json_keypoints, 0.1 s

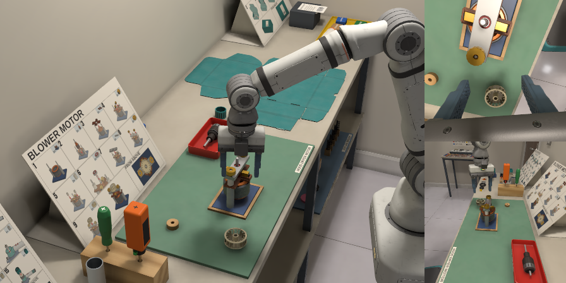R 533 117 161, 0 0 -100, -99 -11 0, 70. Camera 421 1345 1067, 12 -82 -55, -99 -14 0
{"arm": {"points": [532.3, 117.3, 281.5, 577.4, 121.8, 161.7, 488.1, 112.2, 161.3]}}

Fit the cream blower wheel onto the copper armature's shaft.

{"arm": {"points": [531.1, 160.0, 257.0, 570.1, 183.1, 137.2, 493.3, 136.6, 136.8]}}
